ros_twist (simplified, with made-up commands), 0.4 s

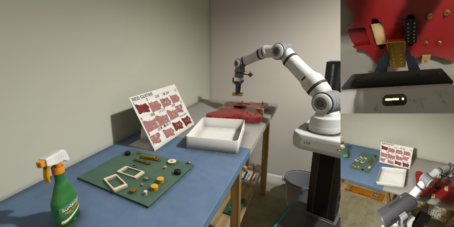R -145 -646 152, 2 -5 -100, 97 26 0, 42. Base. Camera 1451 309 501, -65 -71 -26, -73 68 -5

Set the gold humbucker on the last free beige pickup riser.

twist: {linear: {x: 0.000, y: 0.000, z: 0.000}, angular: {x: 0.00, y: 0.00, z: 0.00}}
gripper: {position: 0.034}
cmd_vel: {linear: {x: -0.055, y: 0.000}, angular: {z: 0.000}}
